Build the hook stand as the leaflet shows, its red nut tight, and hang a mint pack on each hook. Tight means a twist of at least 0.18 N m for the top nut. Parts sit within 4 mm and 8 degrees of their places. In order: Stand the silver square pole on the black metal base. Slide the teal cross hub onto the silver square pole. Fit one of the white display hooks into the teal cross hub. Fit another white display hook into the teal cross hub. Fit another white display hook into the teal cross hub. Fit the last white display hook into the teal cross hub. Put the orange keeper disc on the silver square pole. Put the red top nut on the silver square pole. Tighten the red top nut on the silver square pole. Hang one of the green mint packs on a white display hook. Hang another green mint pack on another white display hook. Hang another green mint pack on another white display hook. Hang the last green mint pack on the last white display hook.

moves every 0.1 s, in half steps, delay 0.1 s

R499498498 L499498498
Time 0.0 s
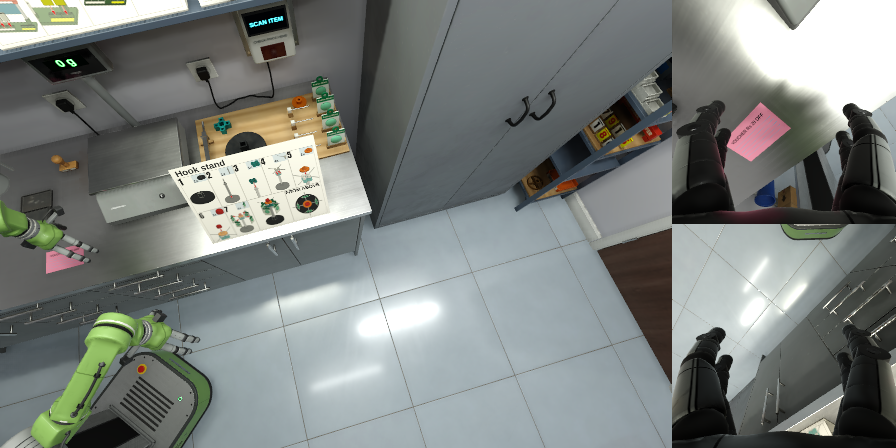C572 R376742246500600500414500552126t518426647i518574647m482574647r482426647e335694182 L283742313500600500586500449126t518574647i518426647m482426647r482574647e249693244

R499492498 L499492498
R499480498e502482503 L499480498e502480503
R499464498e502466503 L498464497e501466502
R498450497e502456503 L498450497e502456503
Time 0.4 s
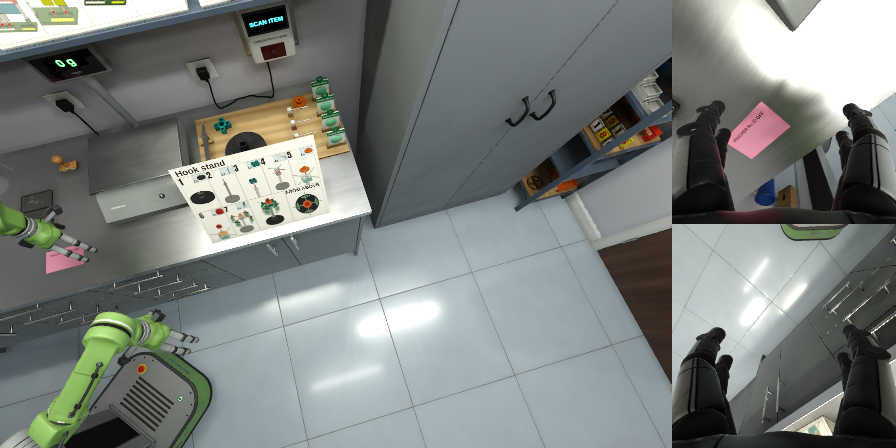C572 R376740246500600500414500552126t518426647i518574647m482574647r482426647e335693182 L283740313500600499586500449126t518574647i518426647m482426647r482574647e249691244

R498450497e502456503 L498450497e502454503
R498454497e502456503 L499454498e502454503
R499460498e502456503 L499458498e502458503
R499470498e501462502 L499468498e501464502
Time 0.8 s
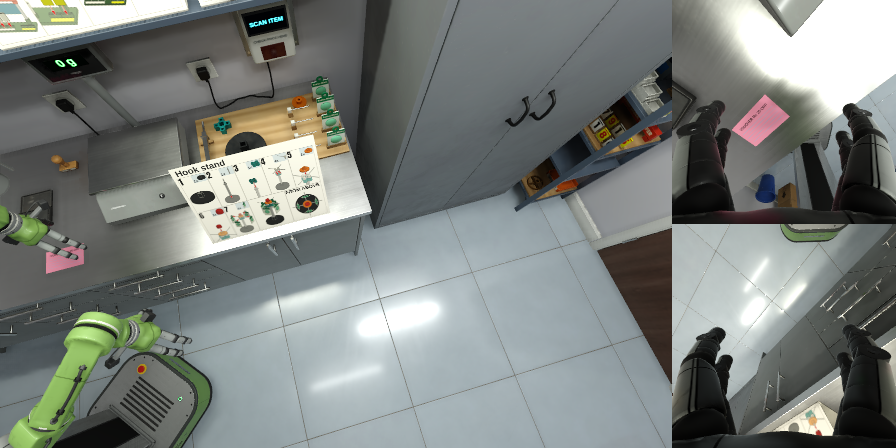C572 R376729246500600500414500552126t518426647i518574647m482574647r482426647e335683182 L283730313500600500586500448126t518574647i518426647m482426647r482574647e249682244

R499484498 L499484498e501476502
Le500492500
hold
hold
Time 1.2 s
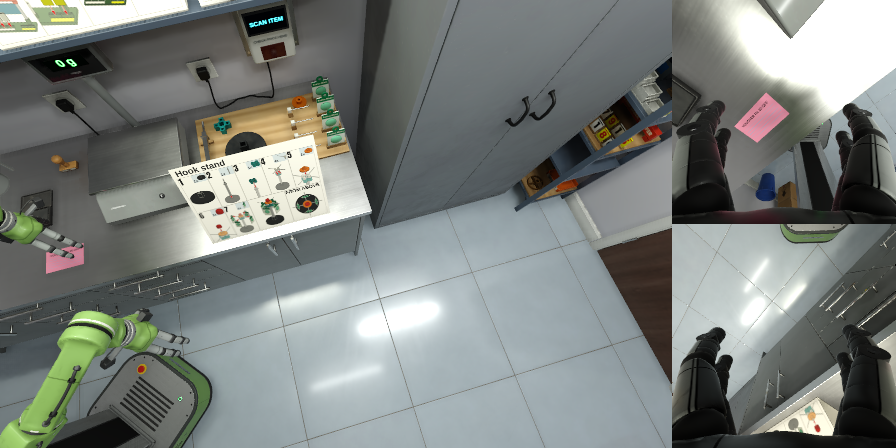C572 R376726246500600500414500552126t518426647i518574647m482574647r482426647e335678182 L283726313500600500586500449126t518574647i518426647m482426647r482574647e249676244

hold
L475494497500492500500t500498500i500502500m500502500r500498500
L447492498500482500500t500492500i500508500m500508500r500492500
L422490500500474500500t500488500i500512500m500512500r500488500
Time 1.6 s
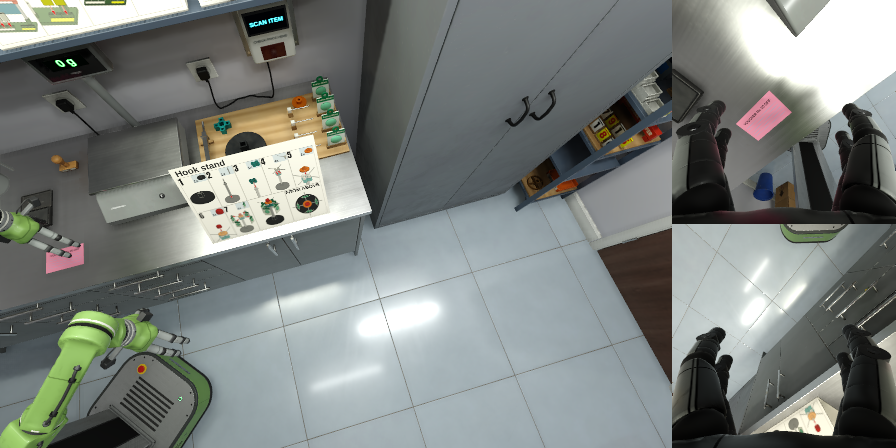C572 R376726246500600500414500552126t518426647i518574647m482574647r482426647e335678182 L279725313500600500588500452126t518573647i518427647m482427647r482573647e248677244

L404488501500468500500t500489500i500511500m500511500r500489500
L394486501500464500500t500492500i500511500m500511500r500489500
L392486502498464501500t500494500i500511500m500511500r500489500
Re502502503 L394488501498464501500t500495500i500511500m500511500r500489500e457490496
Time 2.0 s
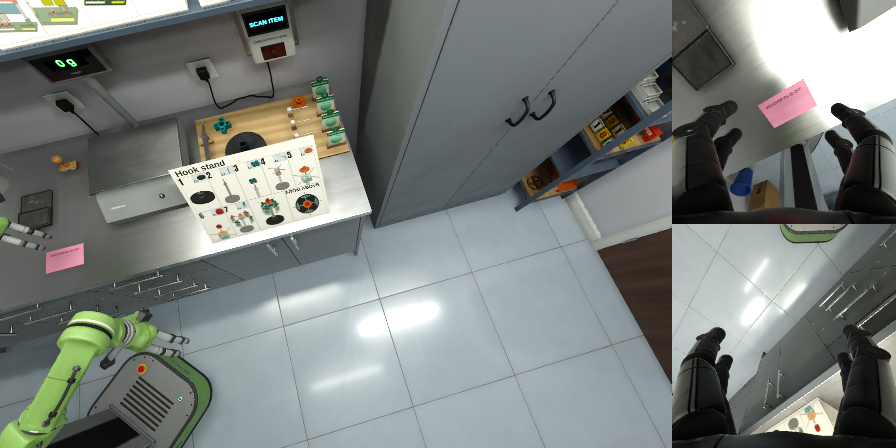C572 R376725246500600500414500552126t518426647i518574647m482574647r482426647e335678182 L258723313501600500597499475102t518559647i518442647m482442647r482558647e239679241

Re502504503 L394488501499462503500t500495500i500511500m500511500r500489500e459488495
L394488496499462503500t500493500i500511500m500511500r500489500
L395488491500462500500t500492500i500511500m500511500r500489500
L396486485500464500500t500491500i500512500m500512500r500488500
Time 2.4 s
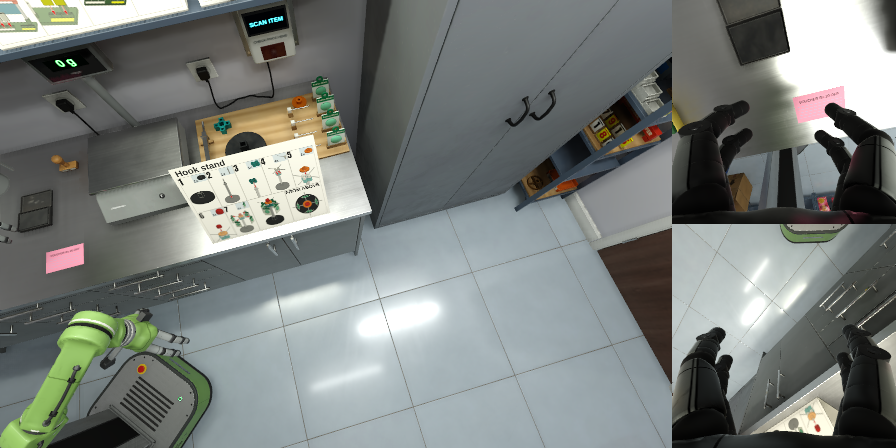C572 R376725246500600500414500552126t518426647i518574647m482574647r482426647e335678182 L235720314501600500600499504081t518552647i518455647m482455647r482545647e229677239

L397488480499464503500t500491500i500512500m500512500r500488500
L401490475499462503500t500491500i500512500m500512500r500488500
L404490471499462503500t500492500i500512500m500512500r500488500
L405492465498462501500t500490500i500512500m500512500r500488500
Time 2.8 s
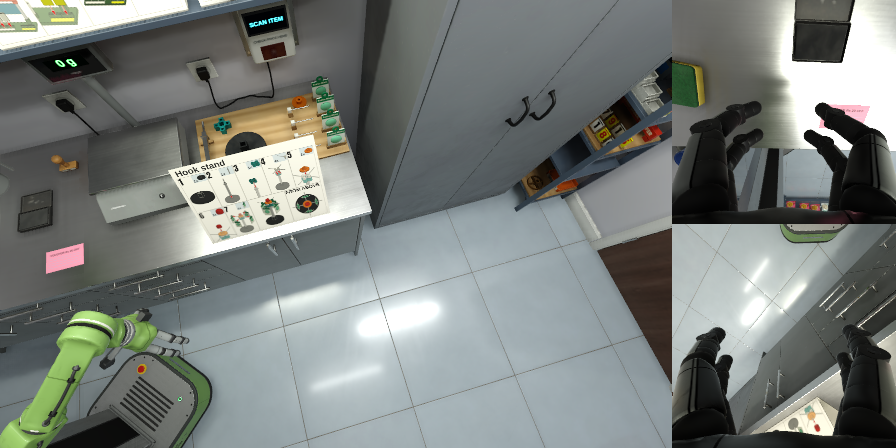C572 R376725246500600500414500552126t518426647i518574647m482574647r482426647e335678182 L213718309500600500595500532056t518541647i518468647m482468647r482532647e220677236

L406492460500462500500t500488500i500506500m500506500r500494500
L409492456500464500500t500488500i500505500m500505500r500495500
L410494450498464501500t500494499i500502499m500502499r500498499
L410494448499462503500t500493498i500513496m500513496r500487496
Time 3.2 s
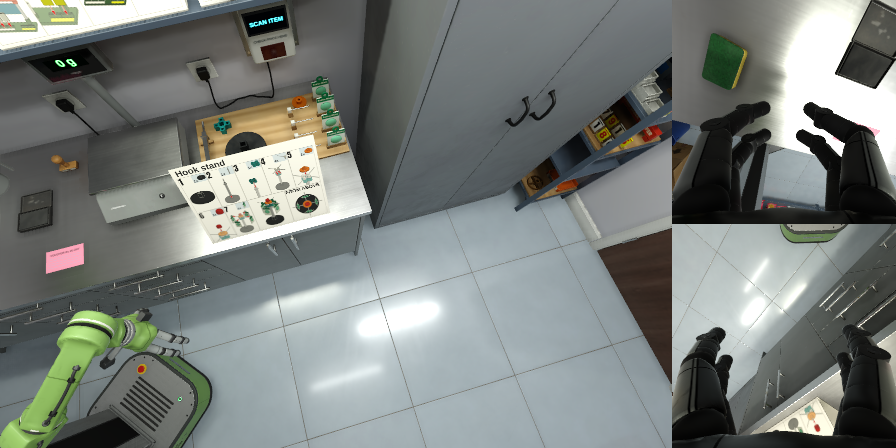C572 R376725246500600500414500552126t518426647i518574647m482574647r482426647e335678182 L194717302501600501584499554036t518529647i518477647m482477647r482523647e213678231

L412494447499462503500t500497500i500501500m500501500r500499500
L413496448498464501500t500497499i500504499m500504499r500496499
L418494452498466501500t500490498i500510497m500510497r500490497
L436494462498472501500t500500501i500497501m500497501r500503501
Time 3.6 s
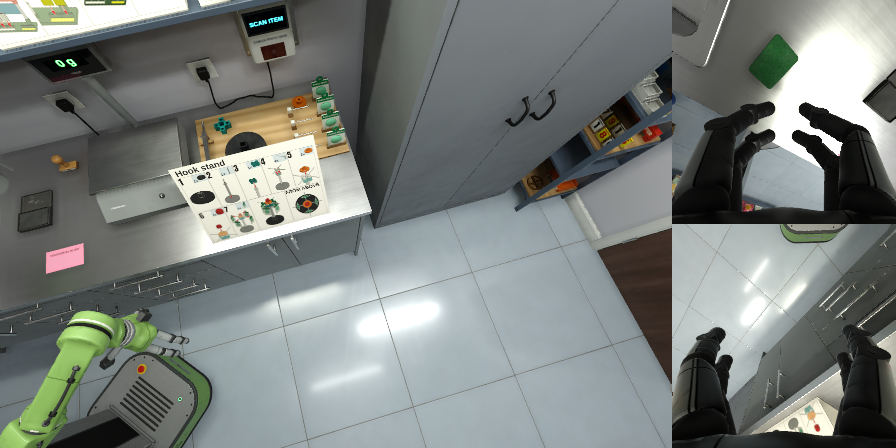C572 R376725246500600500414500552126t518426647i518574647m482574647r482426647e335678182 L175716291500600500565499576025t518523646i518482646m482482646r482518646e207678225

L457496473500480500500t500500502i500494502m500494502r500506502
L478498483t500503502
L493498493499498503500
hold
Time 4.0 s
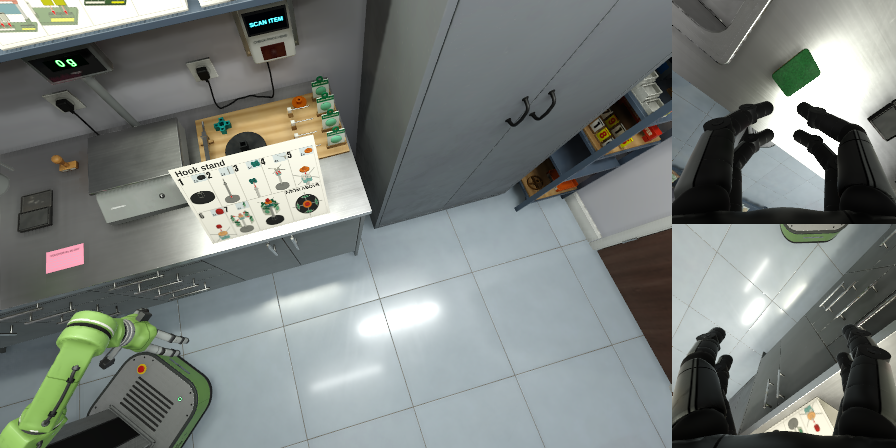C572 R375725246500600500414500552126t518426647i518574647m482574647r482426647e335678182 L164716285501600500552499585026t518521647i518480647m482480647r482520647e203677224

hold
hold
hold
L502498496
L501496494
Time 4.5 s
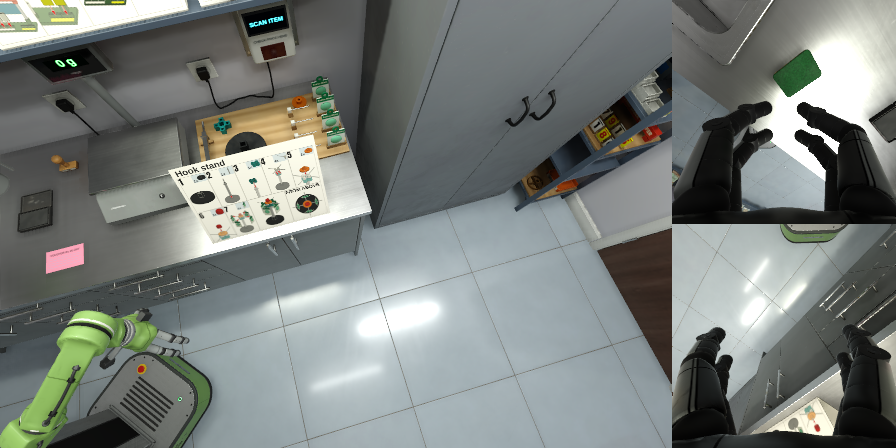C572 R376725246500600500414500552126t518426647i518574647m482574647r482426647e335678182 L164716285500600500552500585026t518521647i518479647m482479647r482521647e204678224

hold
hold
hold
B501500499
B506500494
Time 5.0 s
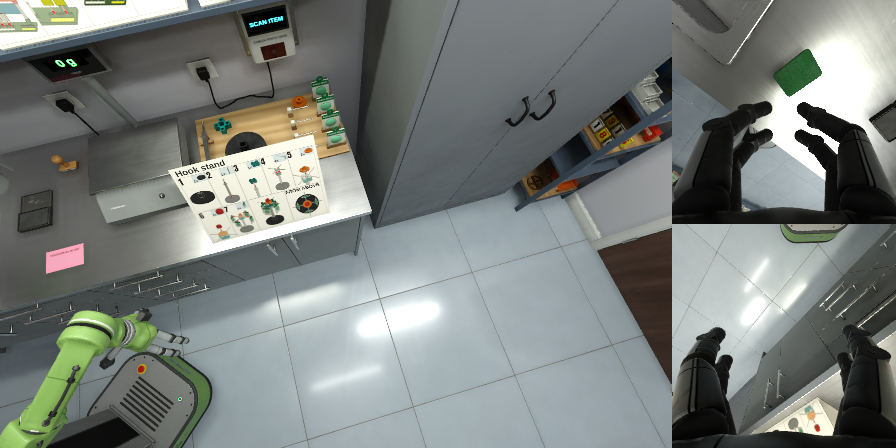C572 R376725246500600500414500552126t518426647i518574647m482574647r482426647e335678182 L164715285500600500552500585026t518521647i518479647m482479647r482521647e204677223

B512501487
L506500501500500500500 B518502481
L507500503 B524502475
B531501469
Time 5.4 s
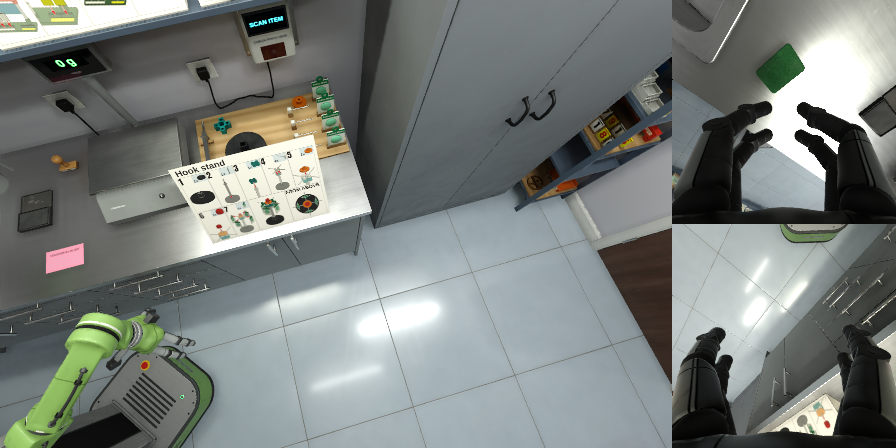C572 R380725246500600500416500555126t518426647i518574647m482574647r482426647e338678184 L171715292500600500555500583026t518521647i518479647m482479647r482521647e208677230

B536501464
B540502459
B544502454
B548502451
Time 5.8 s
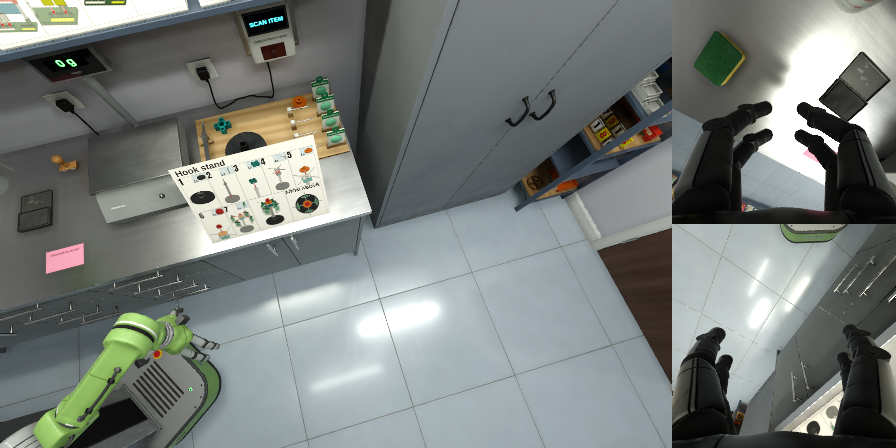C572 R401725245500600500424500565126t518426647i518574647m482574647r482426647e349678188 L199716317500600500565500576026t518521647i518479647m482479647r482521647e225677247

L500498497 B550502448
B553502445
B555501443
B556501443
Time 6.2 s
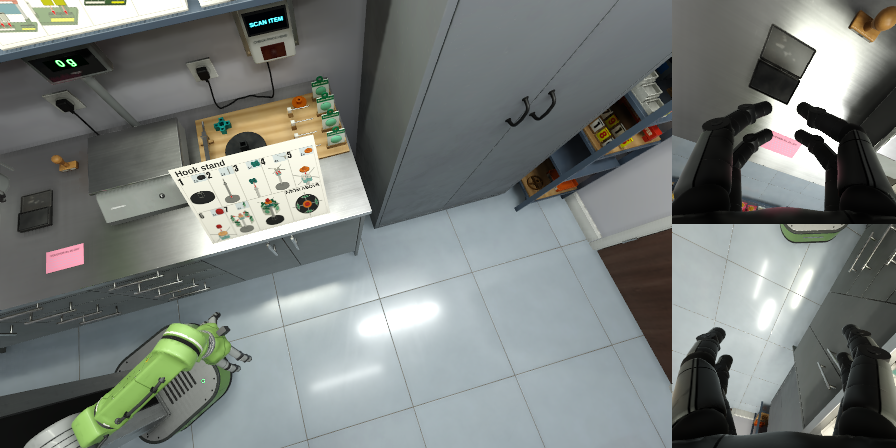C572 R426725240500600500435500576126t518426647i518574647m482574647r482426647e365678192 L238716344500600500577500564026t518521647i518479647m482479647r482521647e252677270

B555502443
B554502443
B553502444
B551502447
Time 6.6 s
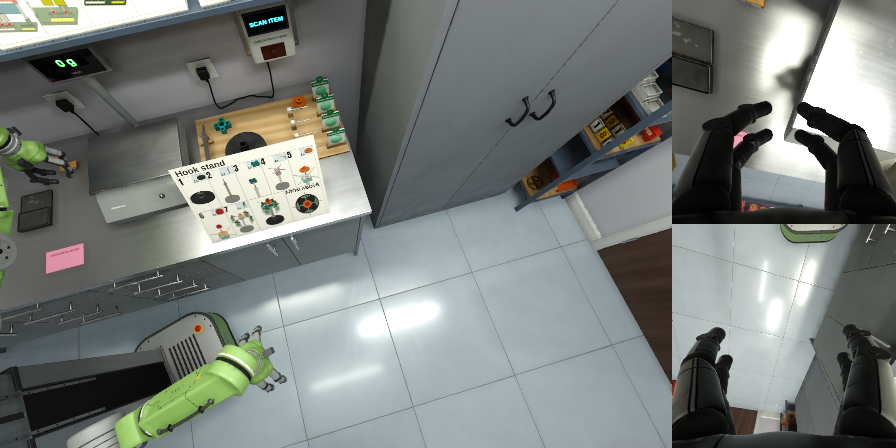C572 R452726229500600500450500586126t518426647i518574647m482574647r482426647e383678193 L285716365500600500587500550026t518521647i518479647m482479647r482521647e286677289

B549502450
B545502454
B541502458
B537501462
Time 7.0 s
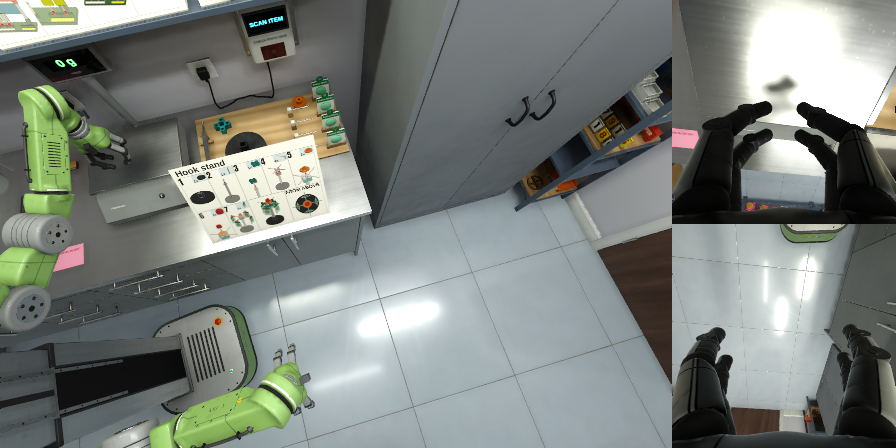C572 R472726217500600500463500593126t518426647i518574647m482574647r482426647e399678191 L328716376500600500593500536026t518521647i518479647m482479647r482521647e318677302

B532501467
B526502473
B520502479
B513501486
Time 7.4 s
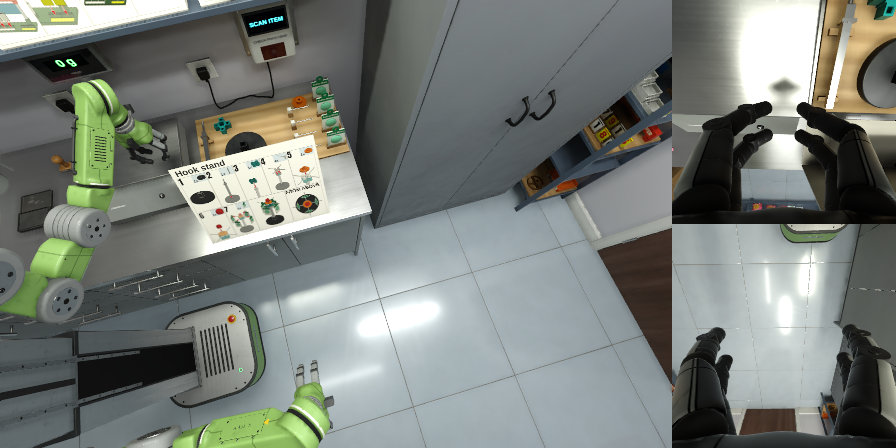C572 R485726208500600500472500596126t518426647i518574647m482574647r482426647e410678188 L355715379499600500596500527026t518521647i518479647m482479647r482521647e340677307

B507500493
hold
hold
hold
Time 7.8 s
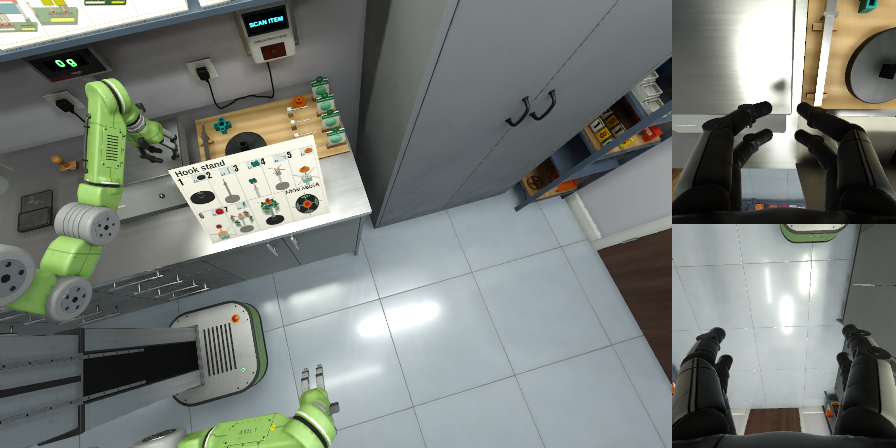C572 R486725206500600500474500597126t518426647i518574647m482574647r482426647e413678188 L360716380500600500597500525026t518521647i518479647m482479647r482521647e346677308

hold
hold
E501500
E514499
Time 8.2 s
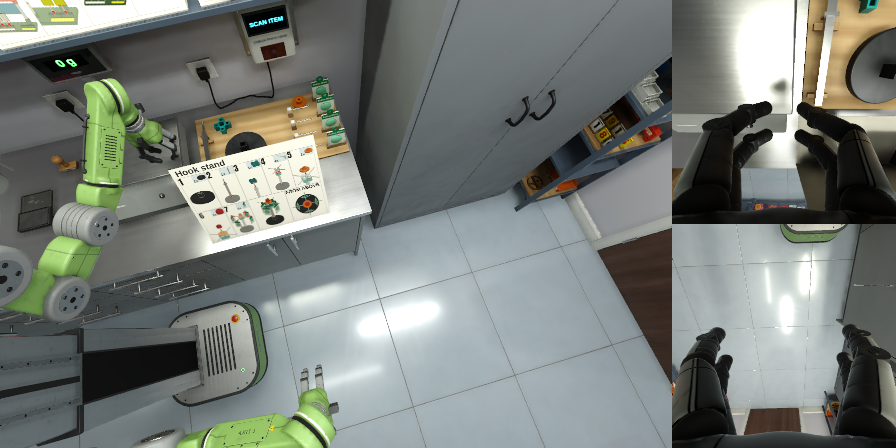C572 R486725206500600500474500597126t518426647i518574647m482574647r482426647e413678188 L360715380500600500597500525026t518521647i518479647m482479647r482521647e346677308

E540498
E573496
E605494
E628493
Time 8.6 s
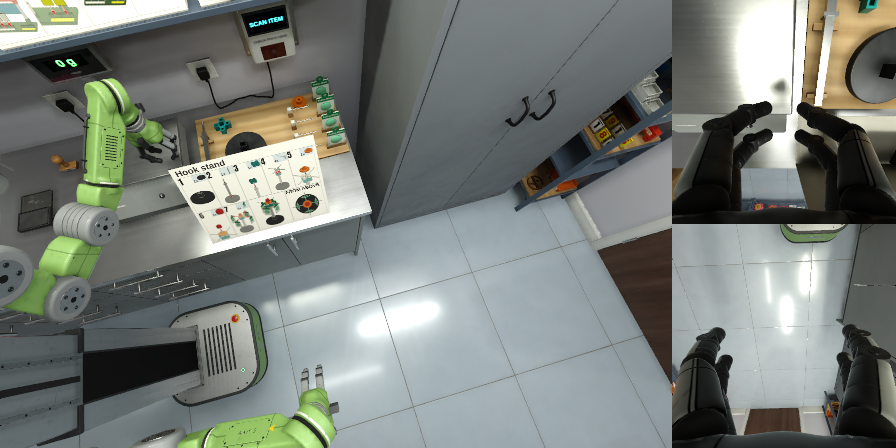C572 R486725206500600500474500597126t518426647i518574647m482574647r482426647e413678188 L360715380500600500597500525026t518521647i518479647m482479647r482521647e346677308

E639492
E637493
E622493
E595495
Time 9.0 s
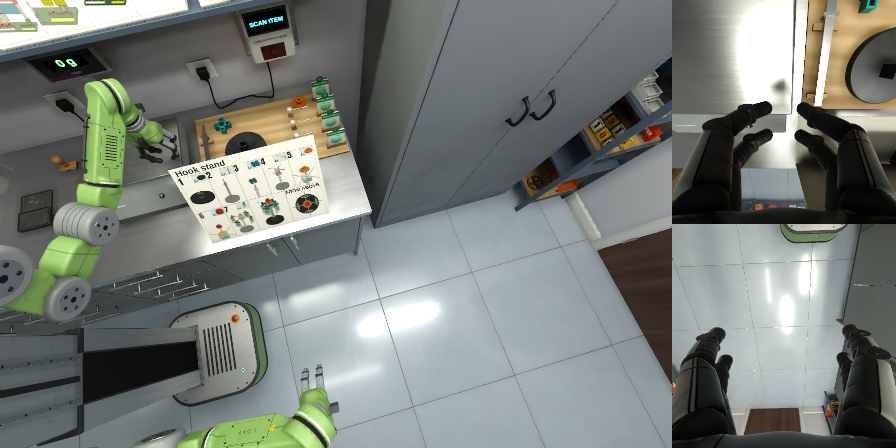C572 R486725206500600500474500597126t518426647i518574647m482574647r482426647e413678188 L360716380500600500597500525026t518521647i518479647m482479647r482521647e346677308

E560497
hold
hold
hold
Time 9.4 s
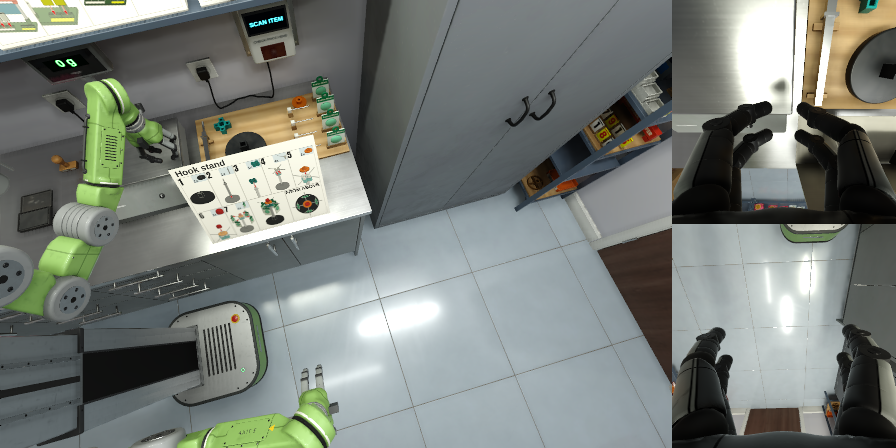C572 R486725206500600500474500597126t518426647i518574647m482574647r482426647e413678188 L360715380500600500597500525026t518521647i518479647m482479647r482521647e346677308

hold
hold
hold
L508510512
L520524530e512504528
